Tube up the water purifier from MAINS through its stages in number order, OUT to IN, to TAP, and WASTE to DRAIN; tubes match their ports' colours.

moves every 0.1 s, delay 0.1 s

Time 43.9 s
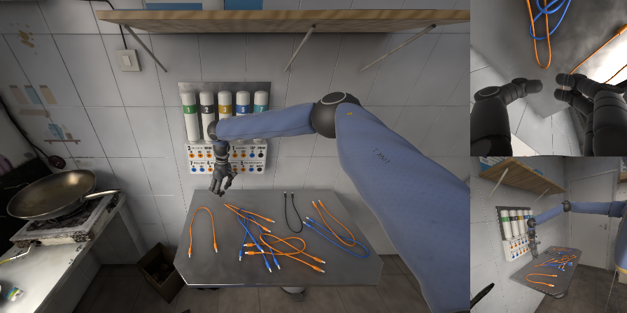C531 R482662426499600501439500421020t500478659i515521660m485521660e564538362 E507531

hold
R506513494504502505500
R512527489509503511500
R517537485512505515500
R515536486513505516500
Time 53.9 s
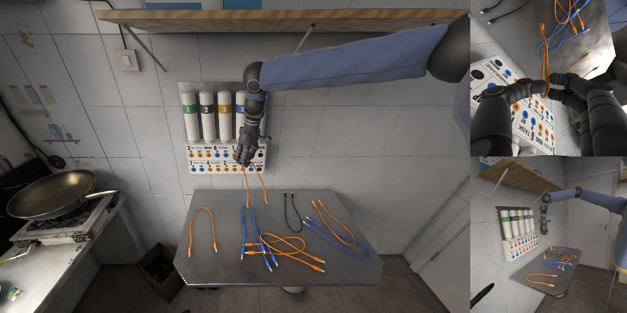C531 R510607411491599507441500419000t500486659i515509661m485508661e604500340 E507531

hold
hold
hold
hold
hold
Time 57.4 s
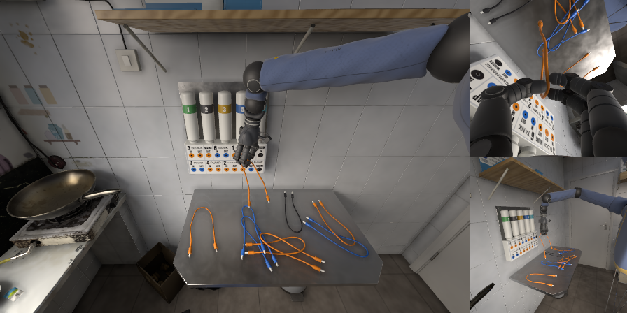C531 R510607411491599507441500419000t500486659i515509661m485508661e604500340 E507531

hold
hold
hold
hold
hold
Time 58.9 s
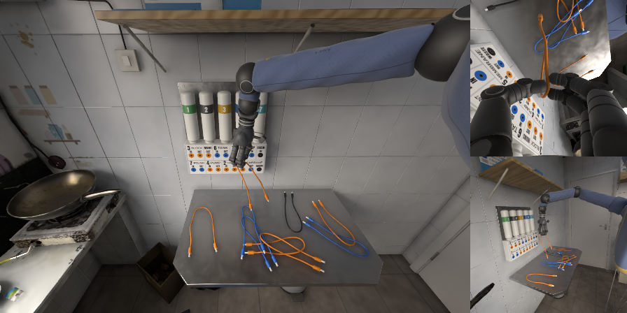C531 R503608411491599505456500410000t500486659i515509661m485508661e599499342 E507531

R473505494499464498500e467491506
R476508491500464498500
R481514487500463497500
R485517484501463497500
R490519483501463498500
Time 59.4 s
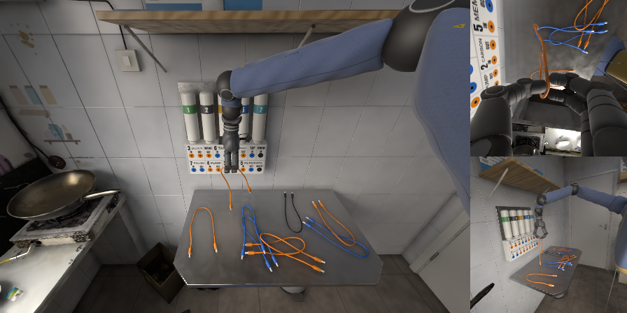C531 R491614406495600498521499402000t500486659i515509661m485508661e583495345 E507531

R494520482501463498500e486495499
R499521480501463498500e488494498
R500520480501463498500e491494498
R501521480501463499500e493496499
R502523478501464499500
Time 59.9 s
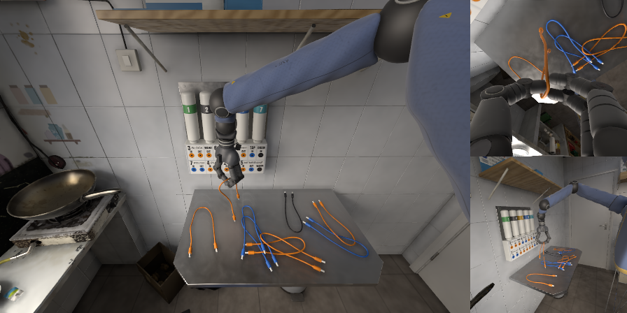C531 R489625397499600498579499439000t500486659i515509661m485508661e576492344 E507531

R504530471501474499500
R504538464501484500500
R505543460
R505543460500498500500e506522511
R505544460e503524512
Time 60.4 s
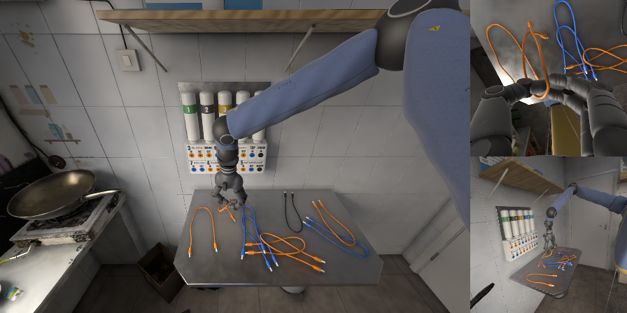C531 R492644380500600500595500469000t500486659i515509661m485508661e577495346 E507531

R504545462e502528514
R504548464e501533515
R504549467e498535515
R504551469e497539516
R504551472e495539515
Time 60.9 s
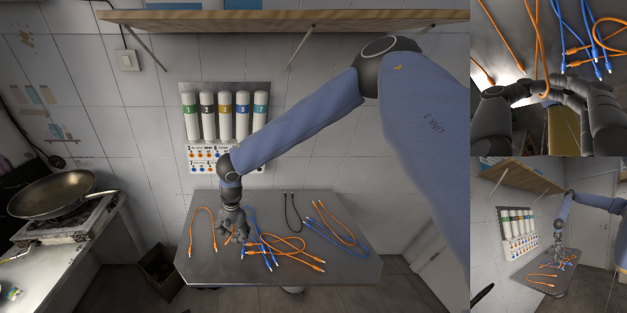C531 R495670361501600500595499469000t500486659i515509661m485508661e576510353 E507531

R503549474
R502543478
R501534483e506541510
R500523490e514540507
R500511495
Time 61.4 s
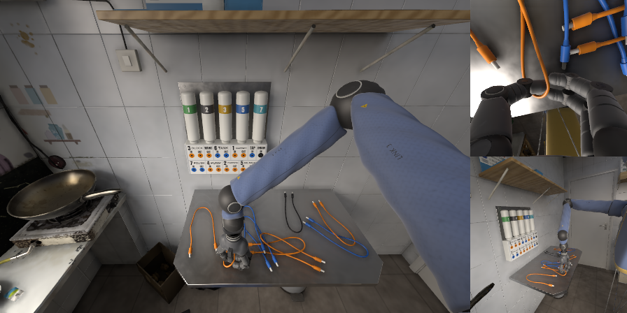C531 R497694350501600500595499469000t500486659i515509660m485508661e574531359 E507531

hold
R499499499
hold
R499499500
R498499500500500501500
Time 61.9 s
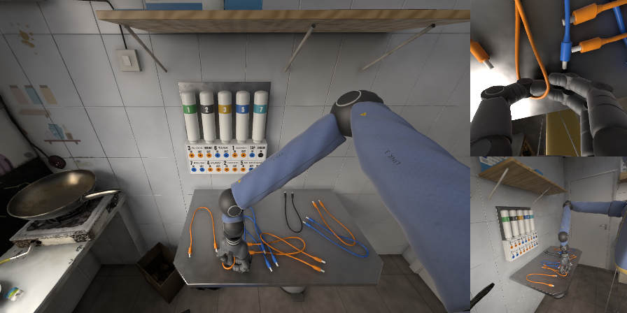C531 R497696349501600500595499469000t500486659i515509660m485508660e576537360 E507531

Rt500504498
Rt500497500i500505501m500505501
Rt500485503i500518503m500518503
Rt500477503i500524503m500527503
Rt500478502i500524502m500525502
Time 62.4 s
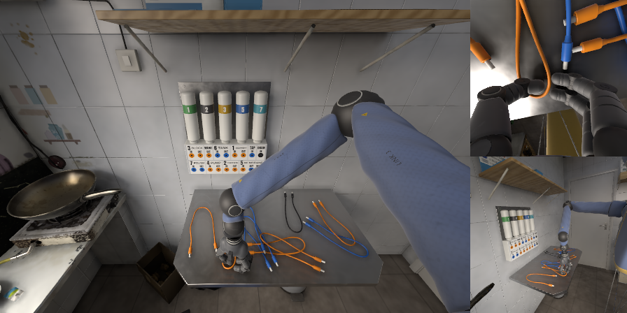C531 R496695349500600500595500469017t500478660i515518662m485518662e577537360 E507531

R499500499t500483502i500520501m500520501
Rt500488502i500515501m500514501
Rt500492502i500510501m500510501
R499500500t500495501
R499496499t500498500i500503501m500503501
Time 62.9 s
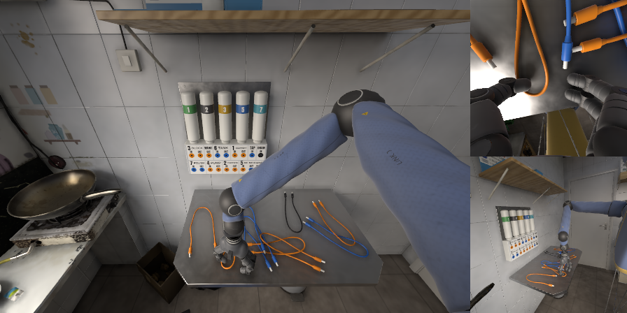C531 R496695349500600500595500469062t500458662i515542663m485542663e577537360 E507531

R500490499i500500501m500500501
R500481499t500503500i500495500m500495500
R499474499t500505500i500493500m500493500
R499469499
R499466500500500500500t500504498i500493496m500492496
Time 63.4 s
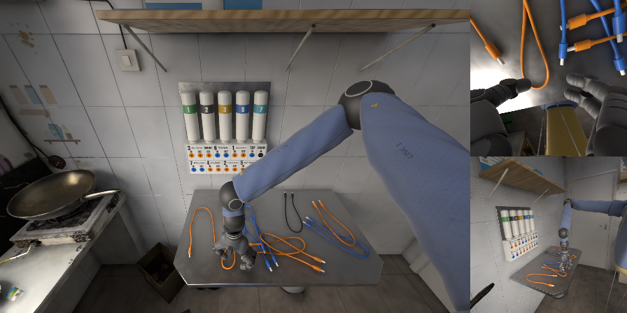C531 R496686349500600500595500469057t500460662i515539664m485539664e579531359 E507531

R501467507t500512496i500487496m500487496e509473491
R502471517t500511497i500488497m500488497
R505480537500499500500i500490499m500489499
R508489554500497500500t500504500m500495500
R510494563500497500500t500504500i500495500m500495500e507498498
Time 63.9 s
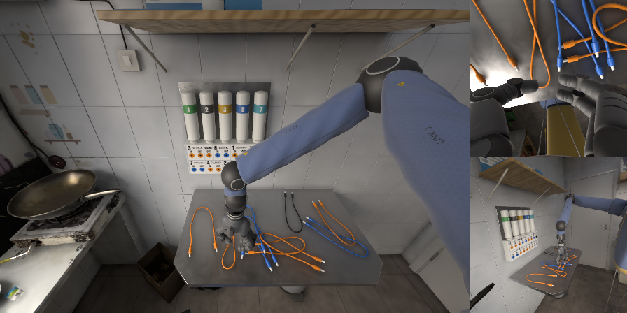C531 R498672361499600501595501470030t500472658i515524660m485524660e584519355 E507531

R510495564500497500500t500502500i500501500m500500499e501497499
R509494564500497500500t500503499i500500499m500499499
R510494563501497500500t500501500i500499500m500500501
R510493562501497500500i500497500m500498500e497510504
R509494559501497500500t500503500m500499500e499521507
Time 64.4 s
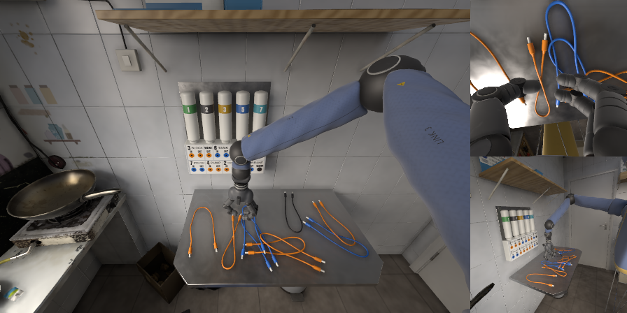C531 R504670395499600499597501476024t500475658i515522660m485522660e584518354 E507531

R507496547t500502500i500499500e498518506
R504497532t500502500e494510504
R501497516502500499500i500499500m500498500e493506503
R499498504i500500501m500499500e497505502
Re499503501
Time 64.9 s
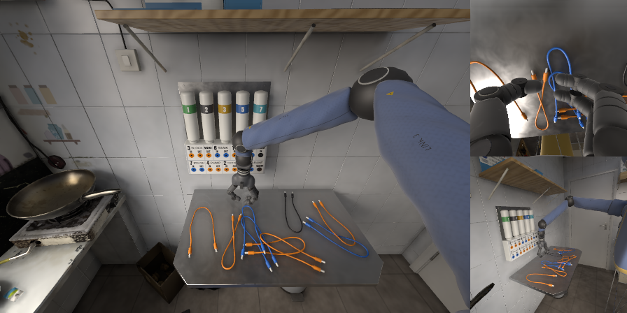C531 R507668414500600500598500478020t500478658i515520660m485520660e583524356 E507531

Rm500501500
R499501500
R499512503500497500500
R500524507500494500500
R500532511500492500500e496535509
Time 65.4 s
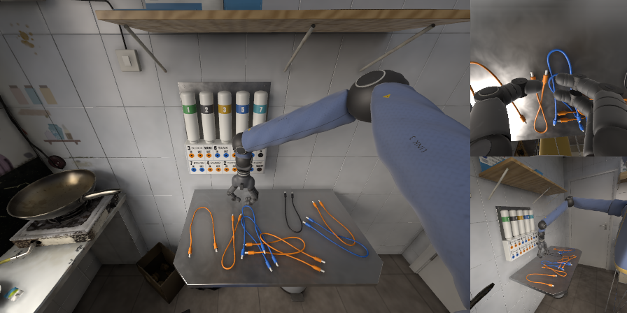C531 R508672415500600500598500481020t500478658i515521661m485521660e582525357 E507531

R500535511500491500500i500500499e497539509
R501536509501492499500e492535508
R500533507501494499500e495534506
R499526504501497500500e502534504
R499520501e501528503
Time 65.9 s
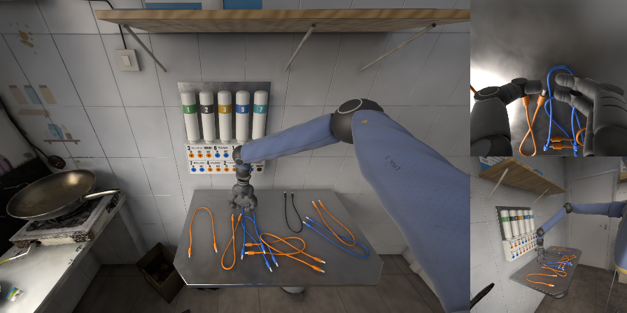C531 R508691420500600499600500494020t500478658i515520660m485521660e579542360 E507531

R499514499e499518502
R499509500
R499504499
Ri500500501
Rm500500501
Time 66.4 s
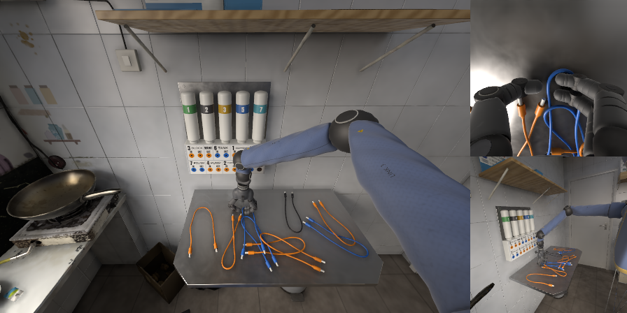C531 R508696421500600500600500494019t500478658i515520659m485520659e580550361 E507531

hold
Rt500500501
hold
R499500499t500503501i500497501m500497501
Rt500504501i500496501m500496501
Rt500504500i500495500m500495500
Rt500504500i500495500m500495500
Rt500503500i500495500m500495500
Rt500503500i500495500m500495500
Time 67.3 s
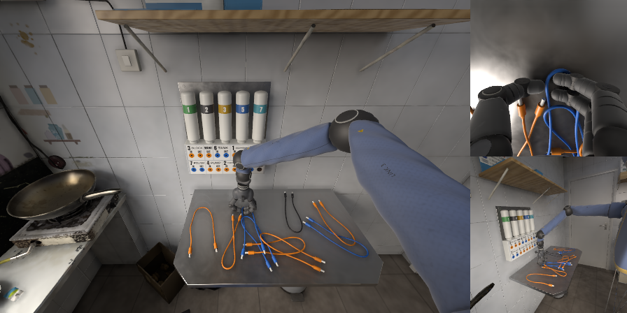C531 R508696421500600500600500494010t500483658i515516660m485515660e580550361 E507531

Rt500503500i500495500m500495500
Rt500504500i500495500m500495500
Rt500504500i500495500m500495500
Rt500499500i500494500m500495500
Ri500499499m500494499
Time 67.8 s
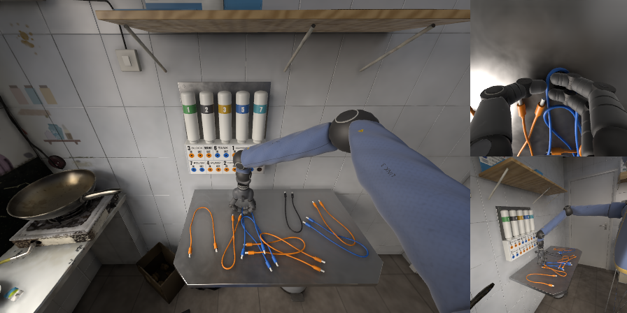C531 R508696421500600500600500494003t500485659i515512661m485510661e580549361 E507531

Rm500494499
Rt500502499i500498499m500499499
Rt500504498i500496498m500498498
R498500498t500505498i500495498
R499495498
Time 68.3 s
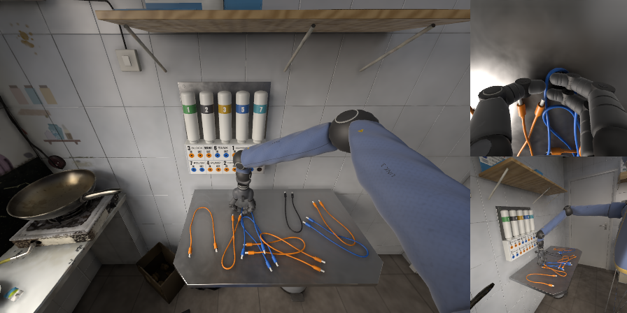C531 R508696421500600500600500494003t500484659i515511660m485507660e579549361 E507531

R499488498
R499478498
R499469497
R500458493
R501450490
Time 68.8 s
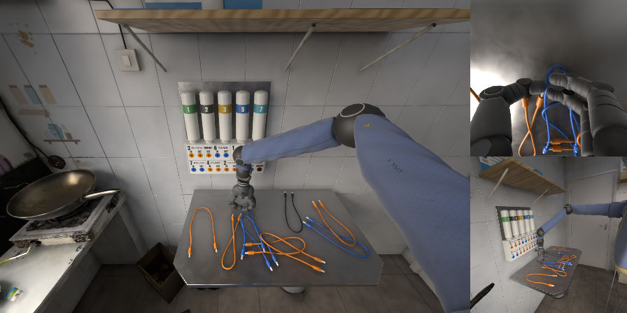C531 R508688420500600500600500494001t500485658i515509660m485508660e582544360 E507531

R501446487
R501446486
R502447485
R501446484
R502447484e509465487
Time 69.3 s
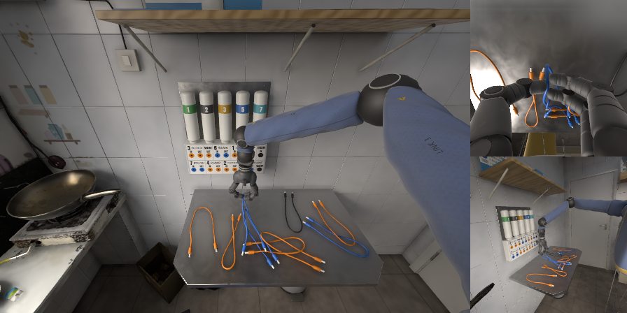C531 R509661414500600501600500494001t500486658i515509660m485508660e589525355 E507531

R502446483
R502447482
R503447482
R503448482
R503447482499500499500
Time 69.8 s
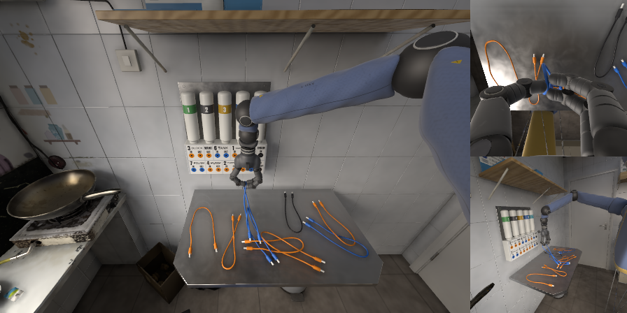C531 R511633406499600501600501494000t500486658i515509660m485507660e596507347 E507531

R502449483
R502454484e505474484
R501464487e503479487
R501474491
R500487495
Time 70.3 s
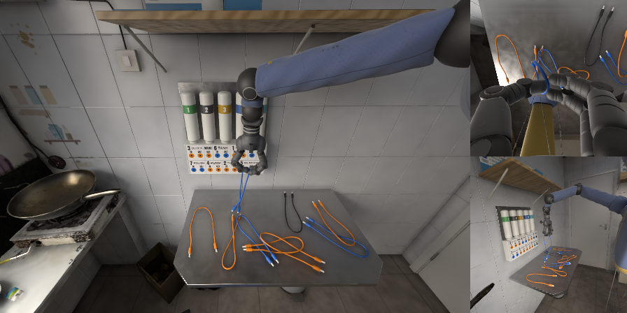C531 R513609397500600501600500494000t500486658i515509659m485507660e601492337 E507531

hold
hold
hold
hold
hold
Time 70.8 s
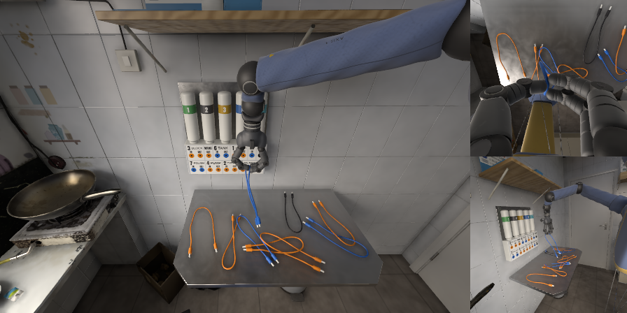C531 R513606396500600500600500494000t500486658i515509659m485507660e601490336 E507531

hold
hold
hold
hold
hold
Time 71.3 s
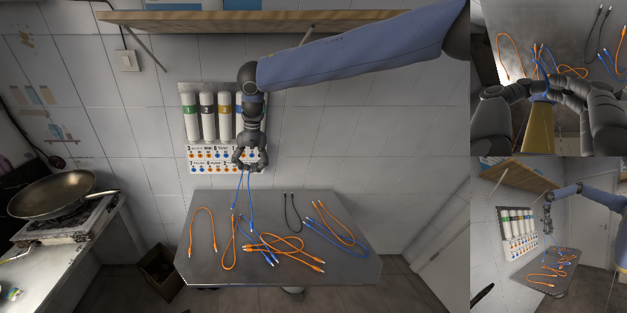C531 R513606396500600500600500494000t500486658i515509659m485507660e601490336 E507531

hold
hold
hold
hold
hold
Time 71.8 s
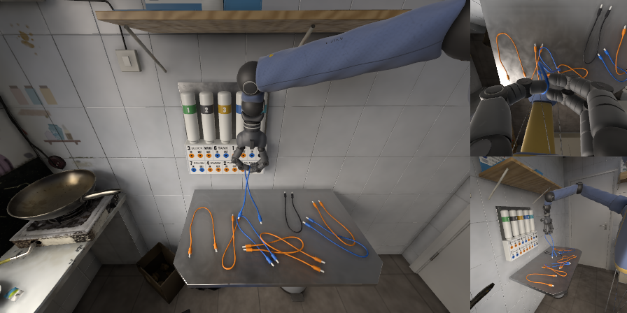C531 R513606396500600500600500494000t500486658i515509659m485507660e601490336 E507531

hold
hold
hold
hold
hold
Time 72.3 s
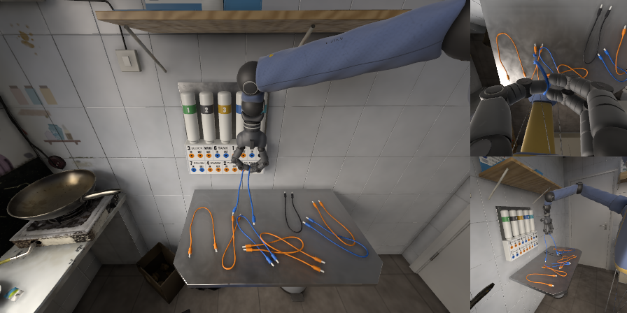C531 R513606396500600500600500494000t500486658i515509659m485507660e601490336 E507531

hold
hold
hold
hold
hold
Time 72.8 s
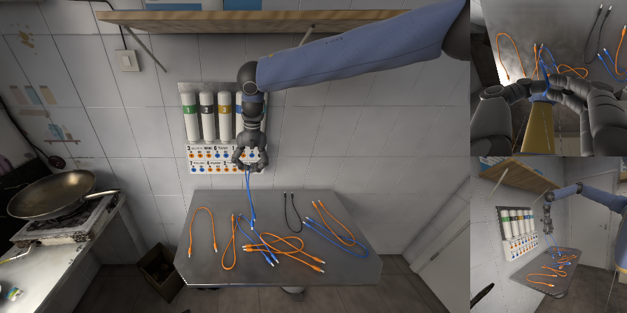C531 R513606396500600500600500494000t500486658i515509659m485507660e601490336 E507531

hold
hold
hold
hold
hold
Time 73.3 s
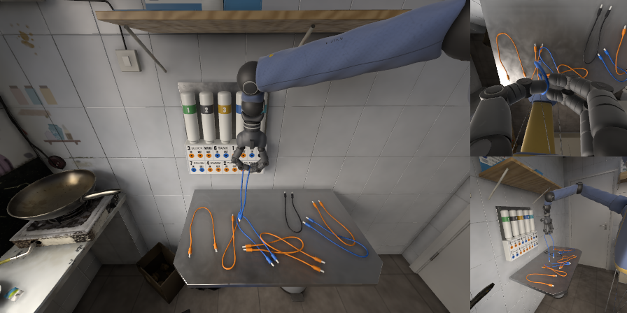C531 R513606396500600500600500494000t500486658i515509659m485507660e601490336 E507531

hold
hold
hold
hold
hold
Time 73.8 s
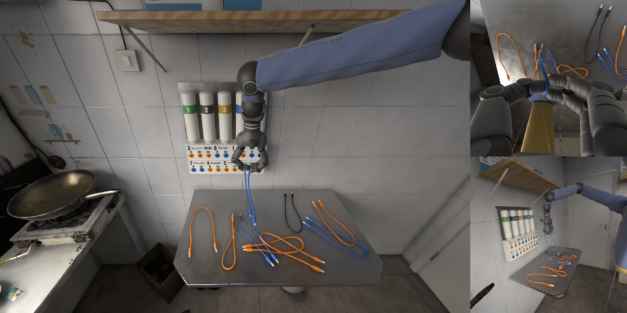C531 R513606396500600500600500494000t500486658i515509659m485507660e601490336 E507531

hold
hold
hold
hold
hold
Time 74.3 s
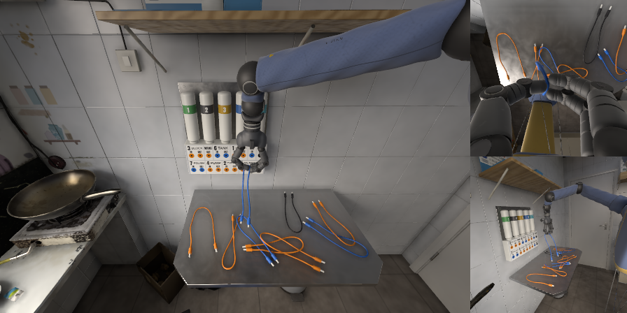C531 R513606396500600500600500494000t500486658i515509659m485507660e601490336 E507531

hold
hold
hold
hold
hold
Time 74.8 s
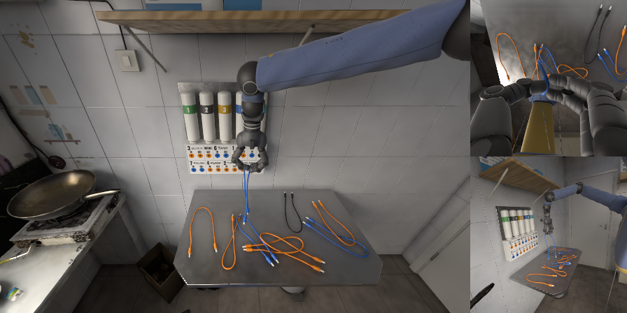C531 R513606396500600500600500494000t500486658i515509659m485507660e601490336 E507531

hold
hold
hold
hold
hold
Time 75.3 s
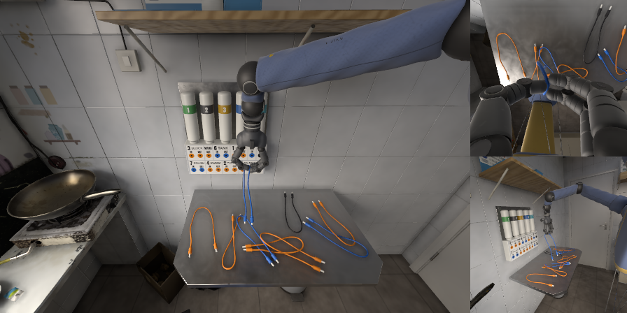C531 R513606396500600500600500494000t500486658i515509659m485507660e601490336 E507531

hold
hold
hold
hold
hold
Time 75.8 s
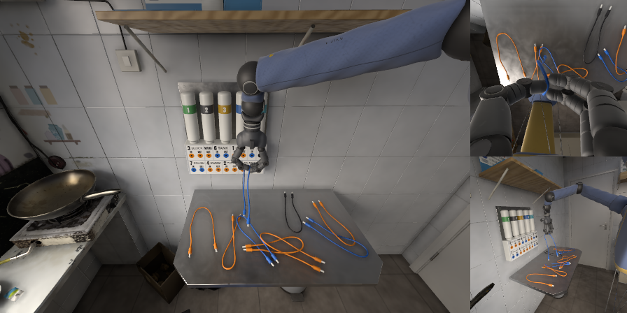C531 R513606396500600500600500494000t500486658i515509659m485507660e601490336 E507531

hold
hold
hold
hold
hold
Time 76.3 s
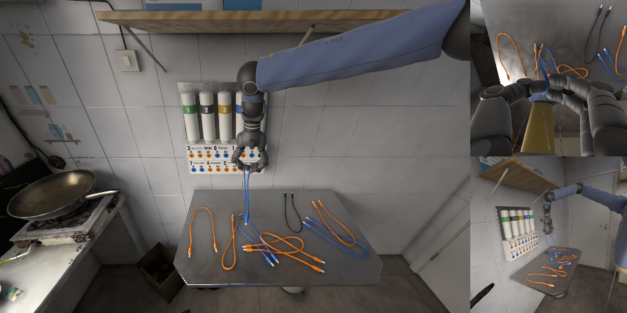C531 R513606396500600500600500494000t500486658i515509659m485507660e601490336 E507531

hold
hold
hold
hold
hold
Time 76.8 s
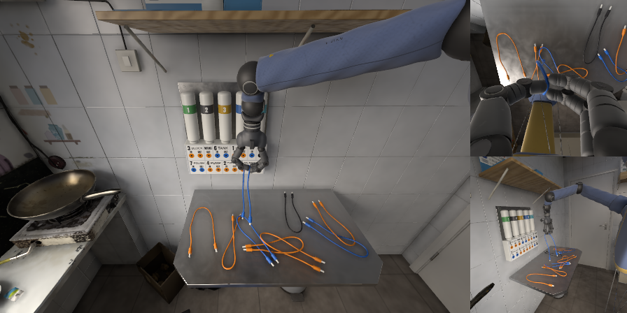C531 R513606396500600500600500494000t500486658i515509659m485507660e601490336 E507531

hold
hold
hold
hold
hold
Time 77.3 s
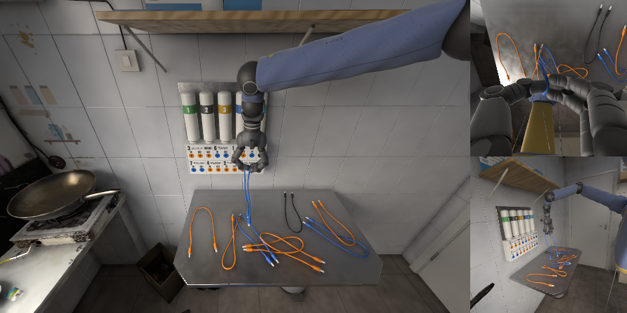C531 R513606396500600500600500494000t500486658i515509659m485507660e601490336 E507531

hold
hold
hold
hold
hold
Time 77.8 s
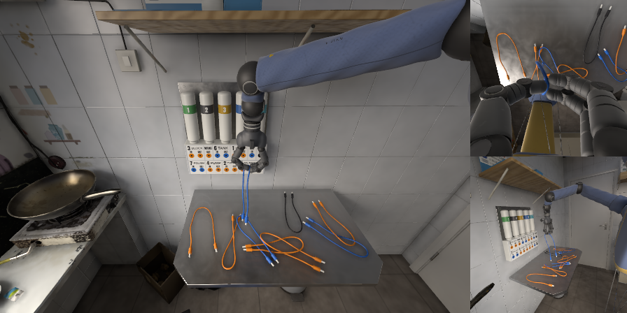C531 R513606396500600500600500494000t500486658i515509659m485507660e601490336 E507531

hold
hold
hold
hold
hold
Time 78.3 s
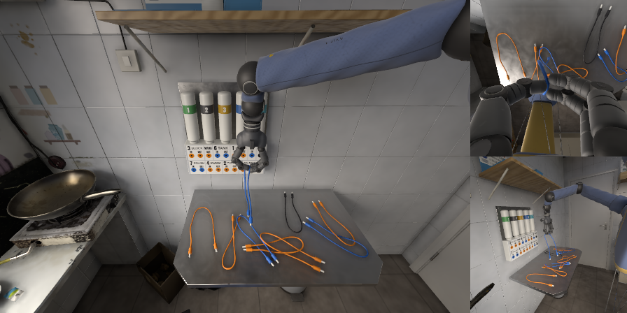C531 R513606396500600500600500494000t500486658i515509659m485507660e601490336 E507531

hold
hold
hold
hold
hold
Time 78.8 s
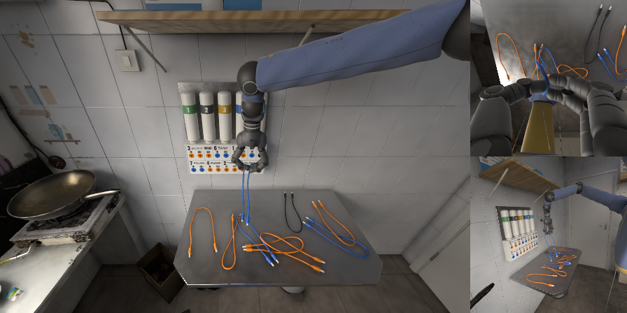C531 R513606396500600500600500494000t500486658i515509659m485507660e601490336 E507531

R513500504500504500500
R529501509500511500500
R544503513500521500500e528509493
R551505514500530500500e525501488
R551511515500535500500e525505490
